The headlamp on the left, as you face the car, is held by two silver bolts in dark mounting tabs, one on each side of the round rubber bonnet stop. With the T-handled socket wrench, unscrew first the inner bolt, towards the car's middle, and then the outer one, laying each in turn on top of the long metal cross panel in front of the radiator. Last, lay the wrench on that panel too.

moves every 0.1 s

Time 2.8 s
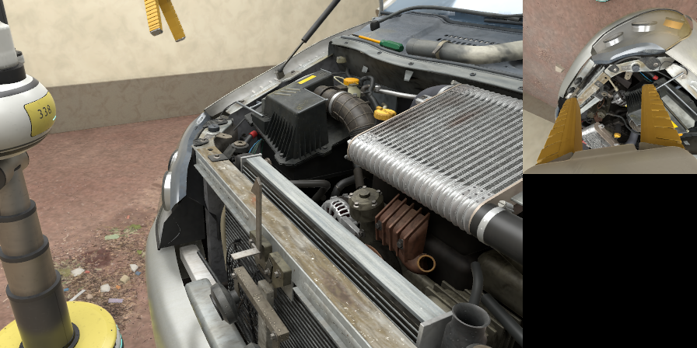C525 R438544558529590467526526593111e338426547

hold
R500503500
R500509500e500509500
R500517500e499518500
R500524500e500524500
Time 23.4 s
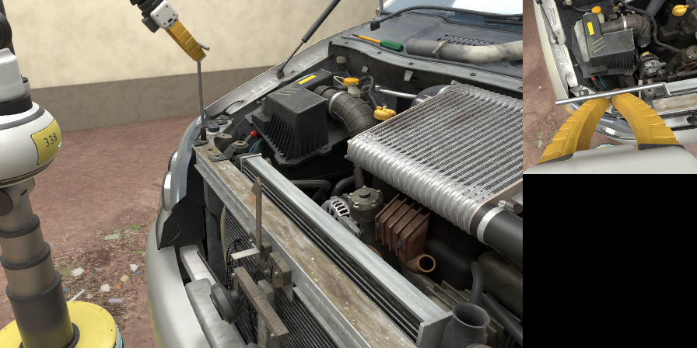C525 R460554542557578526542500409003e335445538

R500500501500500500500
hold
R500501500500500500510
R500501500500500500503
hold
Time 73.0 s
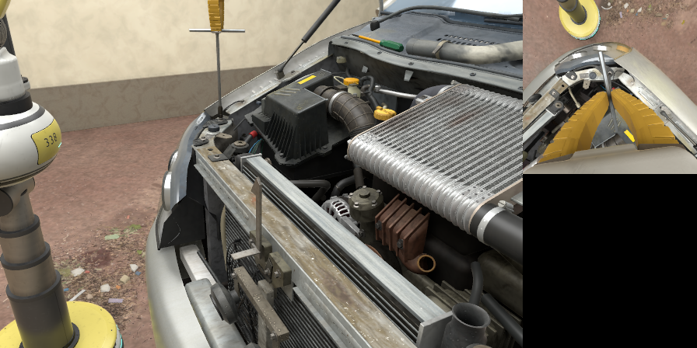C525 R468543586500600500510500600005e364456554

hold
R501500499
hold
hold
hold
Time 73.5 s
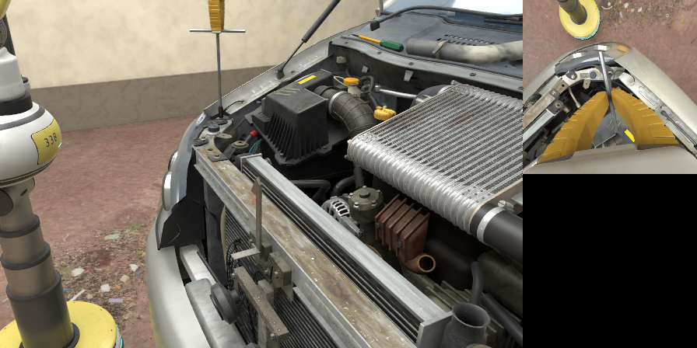C525 R468543586500600500510500600005e365457554

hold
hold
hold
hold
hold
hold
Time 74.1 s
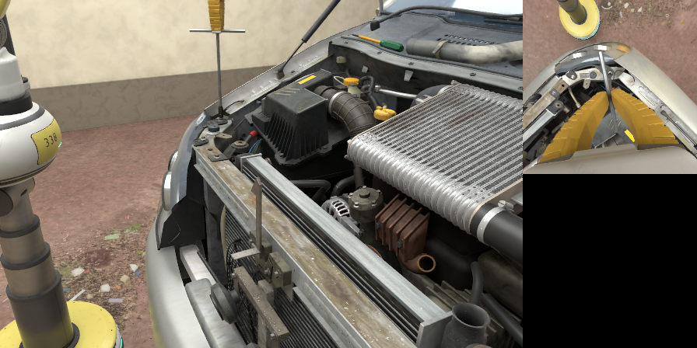C525 R468543586500600500510500600005e365457554

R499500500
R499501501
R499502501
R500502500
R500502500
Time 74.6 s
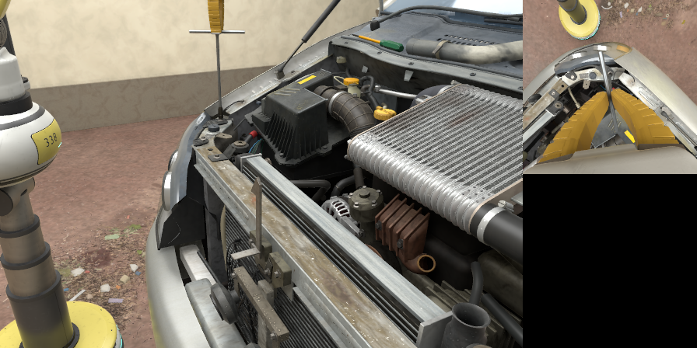C525 R468544586500600500510500600005e364456554

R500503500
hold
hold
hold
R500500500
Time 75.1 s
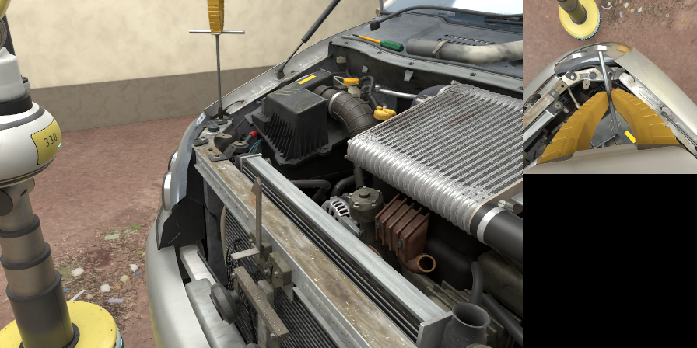C525 R468545586500600500510500600005e365457554

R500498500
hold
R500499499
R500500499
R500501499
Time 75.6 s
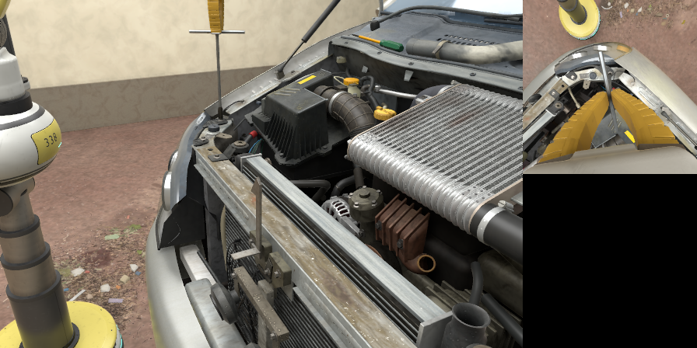C525 R468544586500600500510500600005e364456554

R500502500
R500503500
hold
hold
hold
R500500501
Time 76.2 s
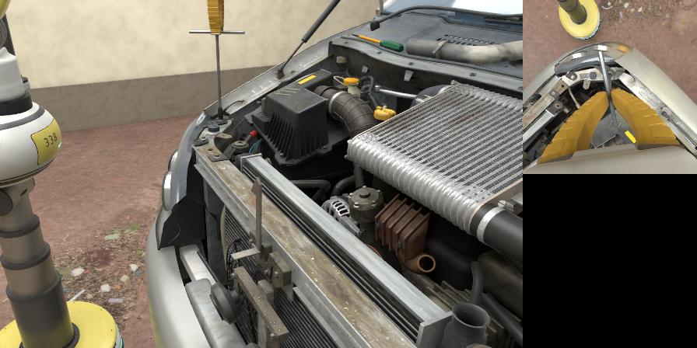C525 R468545586500600500510500600005e365456554

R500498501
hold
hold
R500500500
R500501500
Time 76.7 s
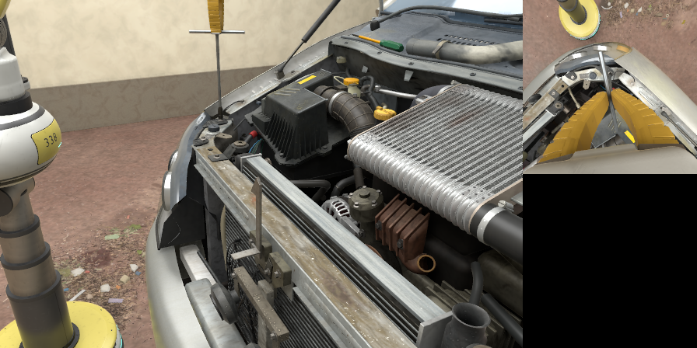C525 R468544586500600500510500600005e364456554

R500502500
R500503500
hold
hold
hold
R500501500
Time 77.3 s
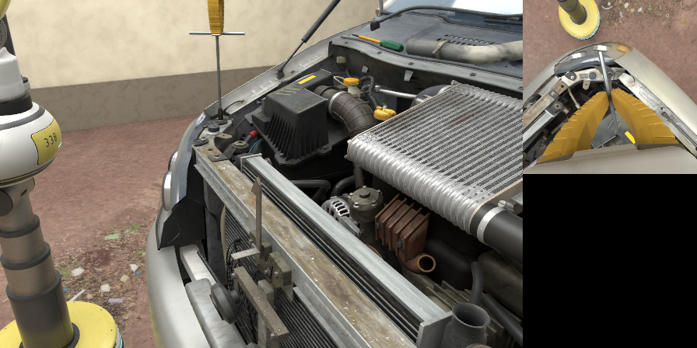C525 R468545586500600500510500600005e365457554

R500502500
R500502501
hold
hold
hold
R500501500500500500510
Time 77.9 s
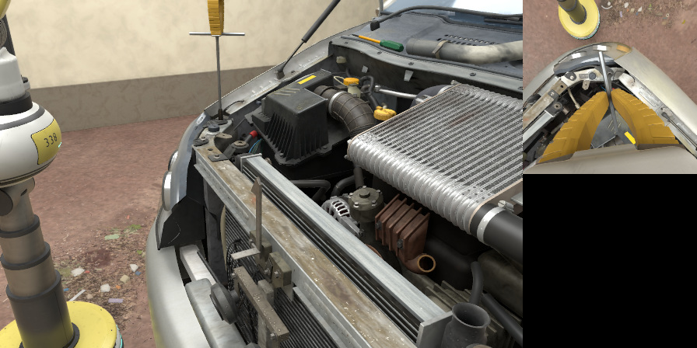C525 R468546587500600500510500600005e365457554

hold
R500501500500500500518
hold
hold
hold
